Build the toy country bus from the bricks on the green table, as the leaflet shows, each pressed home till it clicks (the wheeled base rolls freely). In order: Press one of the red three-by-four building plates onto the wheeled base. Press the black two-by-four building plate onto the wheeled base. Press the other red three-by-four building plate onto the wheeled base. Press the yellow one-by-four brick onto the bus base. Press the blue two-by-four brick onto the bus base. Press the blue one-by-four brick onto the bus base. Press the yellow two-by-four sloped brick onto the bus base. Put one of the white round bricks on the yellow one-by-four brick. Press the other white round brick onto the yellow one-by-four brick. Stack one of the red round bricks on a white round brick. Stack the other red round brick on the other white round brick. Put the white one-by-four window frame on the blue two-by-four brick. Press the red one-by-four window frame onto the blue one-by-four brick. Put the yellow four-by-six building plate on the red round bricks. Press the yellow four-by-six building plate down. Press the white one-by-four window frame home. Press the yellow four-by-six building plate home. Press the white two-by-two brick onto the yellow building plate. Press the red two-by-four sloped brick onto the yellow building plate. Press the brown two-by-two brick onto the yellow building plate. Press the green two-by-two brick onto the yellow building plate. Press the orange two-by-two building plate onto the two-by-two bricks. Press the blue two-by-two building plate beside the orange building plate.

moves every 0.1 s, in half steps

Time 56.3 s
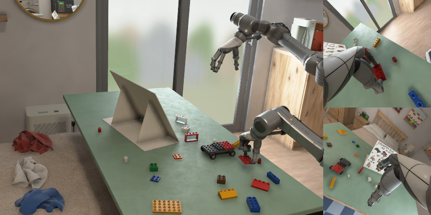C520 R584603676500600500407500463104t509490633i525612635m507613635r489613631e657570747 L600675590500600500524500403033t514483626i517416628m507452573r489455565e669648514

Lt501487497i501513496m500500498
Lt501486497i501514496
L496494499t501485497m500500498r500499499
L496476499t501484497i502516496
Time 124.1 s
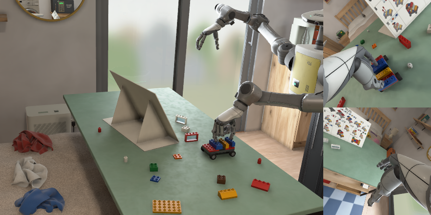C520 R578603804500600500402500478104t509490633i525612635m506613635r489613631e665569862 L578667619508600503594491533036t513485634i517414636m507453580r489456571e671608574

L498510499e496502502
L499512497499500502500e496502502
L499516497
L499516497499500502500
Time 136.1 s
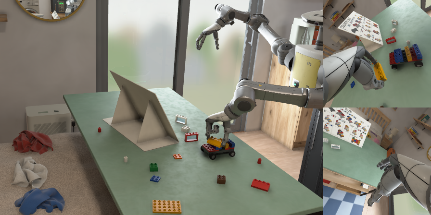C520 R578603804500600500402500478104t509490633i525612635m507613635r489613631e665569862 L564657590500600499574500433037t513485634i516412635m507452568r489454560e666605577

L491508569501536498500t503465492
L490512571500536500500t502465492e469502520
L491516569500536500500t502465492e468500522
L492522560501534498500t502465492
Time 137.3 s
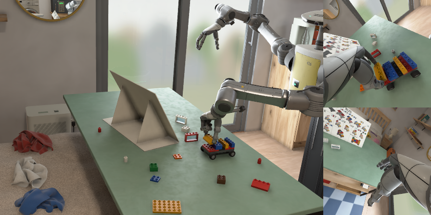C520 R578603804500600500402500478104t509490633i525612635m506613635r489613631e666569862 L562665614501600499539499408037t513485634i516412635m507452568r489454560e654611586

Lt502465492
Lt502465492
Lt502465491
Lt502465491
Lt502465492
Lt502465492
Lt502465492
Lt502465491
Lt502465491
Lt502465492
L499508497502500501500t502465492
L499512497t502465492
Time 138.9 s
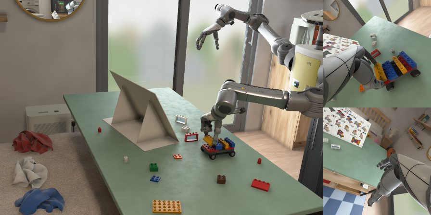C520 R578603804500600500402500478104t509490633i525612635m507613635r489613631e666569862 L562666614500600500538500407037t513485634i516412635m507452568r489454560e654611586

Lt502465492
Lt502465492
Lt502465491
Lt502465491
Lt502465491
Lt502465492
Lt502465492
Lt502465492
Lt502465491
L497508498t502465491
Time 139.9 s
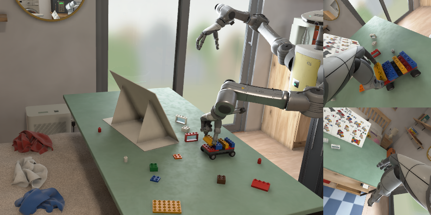C520 R578603804500600500402500478104t509490633i525612635m507613635r489613631e666569862 L562666614500600500538500407037t513485634i516412635m507452568r489454560e654611586

L495512497t502465491
L495514497t502465492
L496516495t502465492
L499518497t502465492
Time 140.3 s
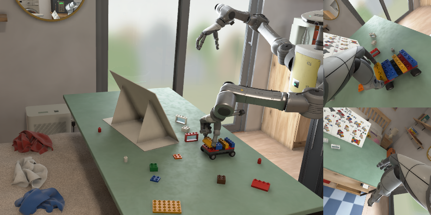C520 R578603804500600500402500478104t509490633i525612635m507613635r489613631e666569862 L562668613500600500538500407037t513485634i516412635m507452568r489454560e654613586

L503518499t502465491
L503516499t502465491
L499514497t502465491
L497510498t502465492
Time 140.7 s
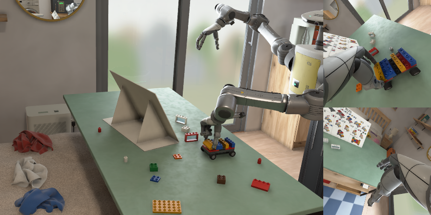C520 R578603804500600500402500478104t509490633i525612635m507613635r489613631e666569862 L563671614500600500538500407037t513485634i516412635m507452568r489454560e654614586

L497508498t502465492
L498506496t502465491
L499506494t502465491
Lt502465492
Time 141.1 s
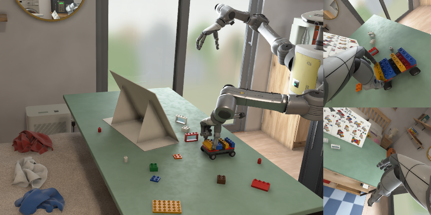C520 R578603804500600500402500478104t509490633i525612635m506613635r489613631e666569862 L563671614500600500538500407037t513485634i516412635m507452568r489454560e654614586

L498506499t502466492
L497506501t502466492
Lt502465492
L497508498t502465492
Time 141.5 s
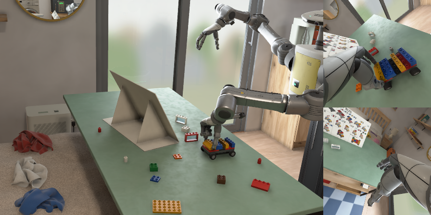C520 R578603803500600500402500478104t509490633i525612635m507613635r489613631e665569862 L563671614500600500538500407037t513485634i516412635m507452568r489454560e654614586

Lt502466492
L498512496t502465492
L498518496t502465492
L498524496t502465492
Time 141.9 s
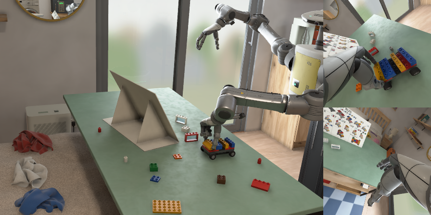C520 R578603804500600500402500478104t509490633i525612635m507613635r489613631e665569862 L562672614499600500538500407037t513485634i516412635m507452568r489454560e654615586

L499532497t502466492
L499536497t502466492
L498536496t501466492
L498534496501500498500t503466492
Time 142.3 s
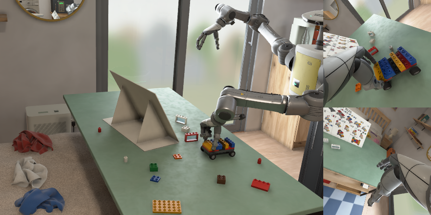C520 R579603804500600500402500478104t509490633i525612635m507613635r489613631e665569862 L562673614499600500538500407037t513485633i516412635m507452568r489454560e654616586

L498534496t503465492
Lt503465492
Lt503465493
Lt503465493
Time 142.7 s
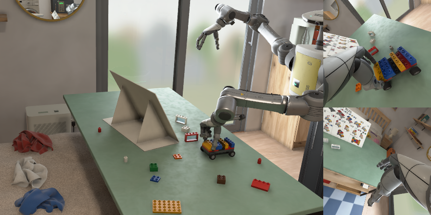C520 R578603804500600500402500478104t509490633i525612635m507613635r489613631e665569862 L562673614498600500538501408037t513486633i516413635m507452568r489454560e654616587

L501528496t503465493
L501522496t503465492
L501516496t503465492
L499508497t503465492e503488495
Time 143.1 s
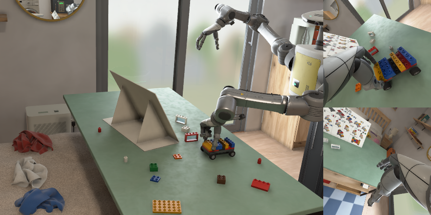C520 R578603804500600500402500478104t509490633i525612635m507613635r489613631e665569862 L562673614499600500538501407037t513486633i516413635m507452568r489454560e654616586

L499506497t503465492
Lt503465492
Lt503465492
Lt503465492
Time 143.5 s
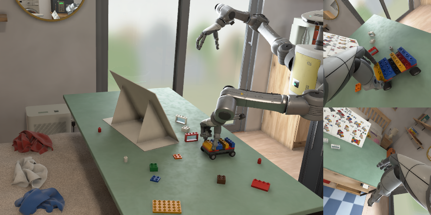C520 R578603804500600500402500478104t509490633i525612635m506613635r489613631e665569862 L563672614499600500538501408037t513486634i516413635m507452568r489454560e654615586

Lt503465492
Lt503465492
Lt503466493i504532493
Lt501484498i501516498
L498506496t500501500i499500500
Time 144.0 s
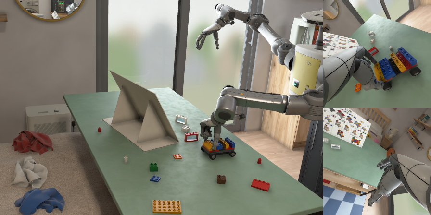C520 R578603804500600500402500478104t509490633i525612635m507613635r489613631e665569862 L563672614499600500538501408038t513486634i517413635m507452568r489454560e654615586

Li499500500
L498504496i500500501
Lt500501500i501500500
Lt500501500i501500500
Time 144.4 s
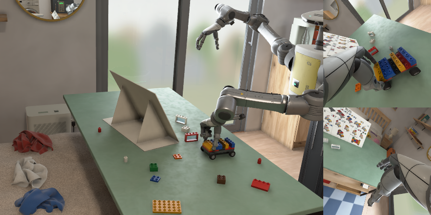C520 R578603804500600500402500478104t509490633i525612635m506613635r489613631e665569862 L563673614499600500538500407041t512488634i516410636m507452568r489454560e654615586

L498494496t499505500i500496500m500500501r500501501
L498478496t499505500i500494500m500501506r500502505
L497464498r500501507
L498456499i500499500m500500507r500500507
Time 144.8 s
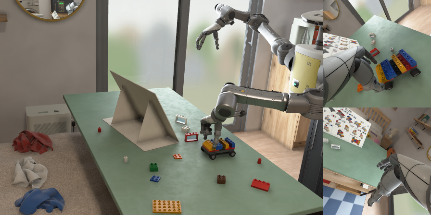C520 R578603803500600500402500478104t509490633i525612635m507613635r489613631e666569862 L563668614499600500538500407048t512493634i516404635m507453573r489455565e655612585

L498464499m500500506r500501506
Lm499500505
Lr500501502
hold
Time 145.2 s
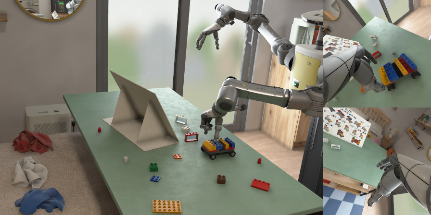C520 R578603804500600500402500478104t509490633i525612635m507613635r489613631e666569862 L563663614499600500538500407048t511493634i516405636m506453579r489456571e655610585

L498504496m500500501r500500501
hold
hold
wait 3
L498502499t500502501i501497501m500500506
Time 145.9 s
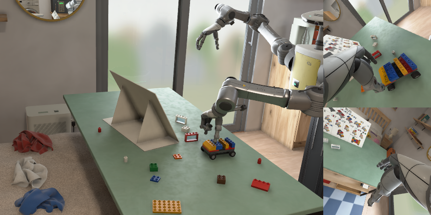C520 R578603804500600500402500478104t509490633i525612635m507613635r489613631e666569862 L563663614499600500538500407048t511493634i516405636m506453580r489456571e655610585

Lt499508501i504491501m499494527
Lt498513500i506487499m499467547
L498504496t498513499i507488499m500441544
Li505492499m502451523
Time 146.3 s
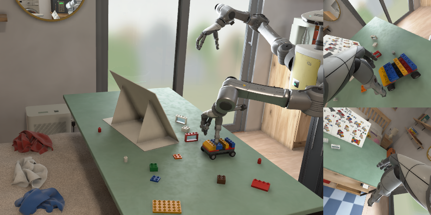C520 R578603804500600500402500478104t509490633i525612635m507613635r489613631e666569862 L563663614499600500538500407094t509508634i524389635m506407634r489456571e655610585

Lm502472504
Lt500501500i501500500m501487500
hold
L497502498500498500500t501497500i501500500m500505500
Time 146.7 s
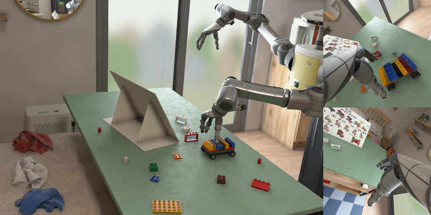C520 R578603804500600500402500478104t509490633i525612635m507613635r489613631e666569862 L563663614499600500538500408104t509510633i525390636m507388635r489456571e655610585

L500496500500490500500t501493501i500503500m500511500
L502492504500482500500t501491501i500506500m500511500
L506492512500472500500t502490500i500507499m500509500
L511494520500466500500t502490500i500505498m500510500e535478473
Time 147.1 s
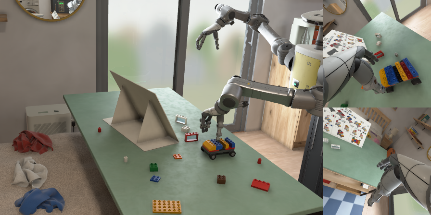C520 R578603804500600500402500478104t509490633i525612635m507613635r489613631e666569862 L564661616500600500552500415080t511497634i525399636m507403635r489456571e659609582

L513496524500464500500t502491500i500505499m500511500e534474475
L513500526502462501500t501491500i500507500m500511500e529478479
L513506526502462501500t502490500i500510500m500510500
L513508526503462499500t502490500i500511500m500510500
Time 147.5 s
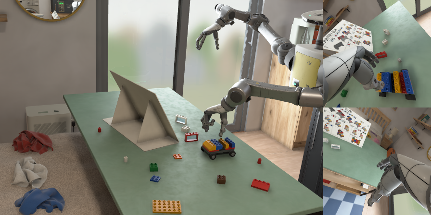C520 R578603804500600500402500478104t509490633i525612635m507613635r489613631e666568862 L567660622500600499574500433056t513485634i525409635m507417635r489456571e666605577

L513510526503462499500t502490500i500510500m500510500
L513510526500462500500t502491500i500510500m500505500
L514510529500462500500t501491500i500510500m500505500
L512510528502462501500t500498500i500511500m500504500
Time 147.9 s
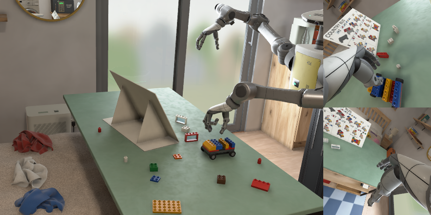C520 R578603804500600500402500478104t509490633i525612635m507613635r489613631e666568862 L570661629500600500590500456034t515474634i525422635m507426635r489456571e670605575

L513512526502462501500t500497500i500505500m500503500
L512512525500462500500t500501500i501500500
L512512525500462500500t500493499i500502499m500503499r500500499
L513512526501462498500t500499500i500502500m500500499r500501500
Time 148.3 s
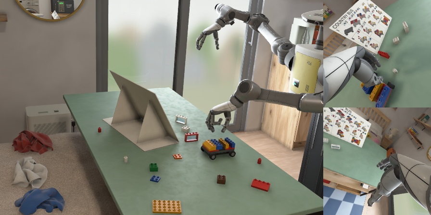C520 R578603804500600500402500478104t509490633i525612635m506613635r489613631e665568862 L574663635500600500598500483027t515471634i526427635m507429635r489457571e670609575

L513512526501462498500t500499500i500501500m500501500r500501500
L513514526500462500500t500494499i500503500m500503500r500500498
L512514525500464500500t500499500i500501500m500499500r500499500
L510512521500468500500m500498500e469514520
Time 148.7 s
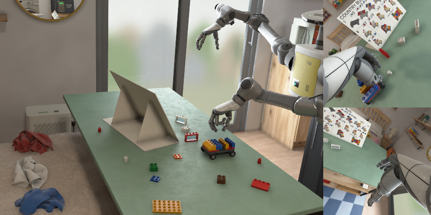C520 R578603804500600500402500478104t509490633i525612635m506613635r489613631e665569862 L577665640499600500599501510023t515469634i526429635m507429635r489457571e666615578

L507510515498476499500
L505508511498484499500
L502506504501492498500t500501500
hold
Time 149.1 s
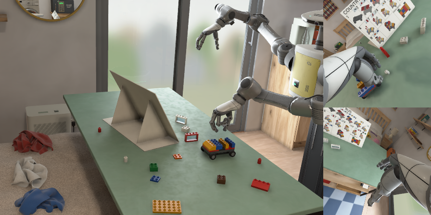C520 R578603804500600500402500478104t509490633i525612635m506613635r489613631e665569862 L578666643500600500598500521026t515470634i526428635m507428635r489456571e663617580

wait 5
L498504499
hold
L498504499
hold
hold
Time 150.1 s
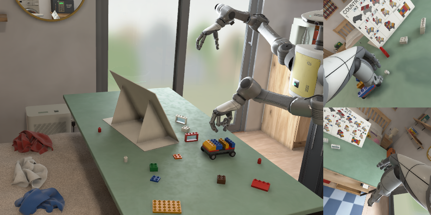C520 R578603804500600500402500478104t509490633i525612635m507613635r489613631e665569862 L578666643500600500598500520026t515471634i526428635m507428635r489456571e663617580

L486520503
L475538507
L475558507
L486568503
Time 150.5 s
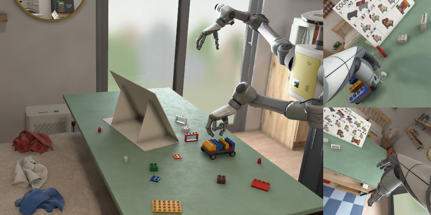C520 R578603804500600500402500478104t509490633i525612635m506613635r489613631e665569862 L574675644500600500598499520026t515471634i526428635m507428635r489456571e661621583

L496560499
L498542499
L499524497
hold
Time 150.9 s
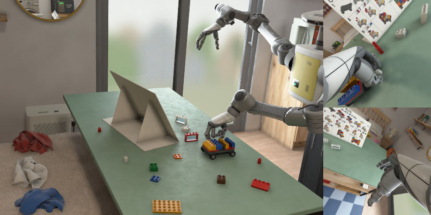C520 R578603804500600500402500478104t509490633i525612635m507613635r489613631e665569862 L574682644500600500598500520026t515471634i526428635m507428635r489456571e661627584

hold
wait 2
Lt500497500i500503500m500503500
Lt501496500i500504500m500504500
Li500504500m500504500
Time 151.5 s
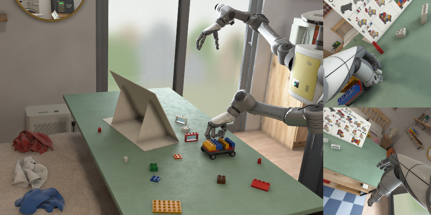C520 R578603804500600500402500478104t509490633i525612635m507613635r489613631e665569862 L574682644500600500598500520023t515469634i526430635m507430635r489456571e661627584

Lt500497500i500504500m500504500
Lt500497500i500504500m500504500
Lt500497500i500505500m500504500
Lt500497500i500505500m500504500
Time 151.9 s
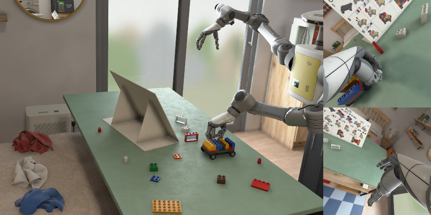C520 R578603804500600500402500478104t509490633i525612635m507613635r489613631e665569862 L574682644500600500598500520013t516465634i526436635m507436635r489456571e661627584

Lt500497500i500505500m500504500
Lt500501500i500505500m500505500
Lt500497499i499502499m500501499
Lt501489497i499503498m500502498r500500498
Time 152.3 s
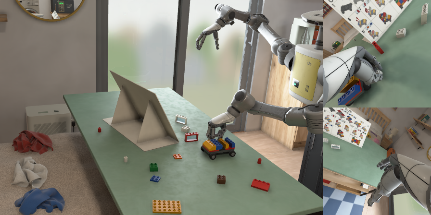C520 R578603804500600500402500478104t509490633i525612635m507613635r489613631e665569862 L574682644500600500598500520010t516466634i526440636m507439635r489456571e661627584

Lt502482494i499505497m499504497r500500497
Lt502483494i498507497m499507497r500500497
Lt501485495i498509497r500500497
L499502497t501487496m500508497r500500497
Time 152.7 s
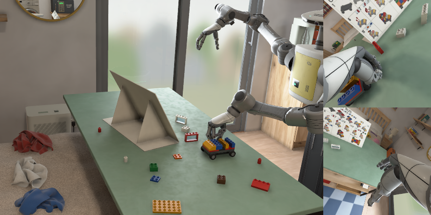C520 R578603804500600500402500478104t509490633i525612635m506613635r489613631e665569862 L574682644500600500598500520006t517461633i526439635m506438635r489456568e661627584

L498500496t501487496r500500497
L498496496t501486495i498508497r500499497
L498490499t501486495r500499497
L498486499t501486495r500499497e489482502
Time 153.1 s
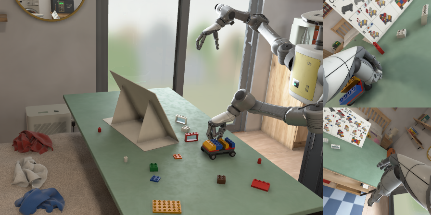C520 R578603804500600500402500478104t509490633i525612635m507613635r489613631e665569862 L574680644500600500598500520006t517462633i525440635m507438635r489455563e661627584

L498480499t500486495r500499497
L499478497t500486495
L499482497t500486495r500499499
L497488498t500486495
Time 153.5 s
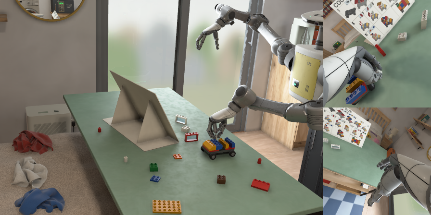C520 R578603804500600500402500478104t509490633i525612635m507613635r489613631e665569862 L574676644500600500598500520006t517461633i525440635m507438635r489454561e661623583

Lt500486495
Lt500486496i499507498
Lt500486496m500508496
Lt500486496i499506498
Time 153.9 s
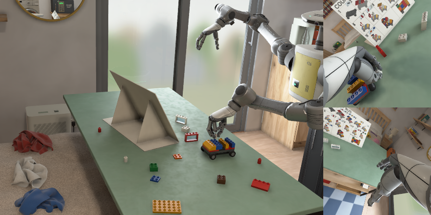C520 R578603804500600500402500478104t509490633i525612635m507613635r489613631e665569862 L574675644500600500598500520005t517461634i526441635m507438635r489454560e661622583

L499490497t500486495
L499468497500504500500t500486495
L501448491500512500500t500486495m499508496
L504438481499524502500t500486495
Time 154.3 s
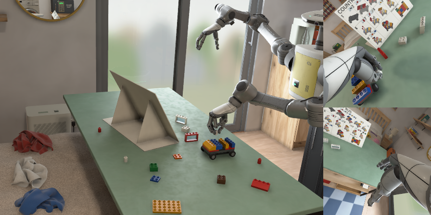C520 R578603804500600500402500478104t509490633i525612635m507613635r489613631e665569862 L574668644500600500599500517006t517462634i526441635m507438635r489454560e661619582

L509442462499534502500t500486495
L514458441499538502500t500486495
L516482424501540503500t500486495e566450461
L519502416502540501500t499486495
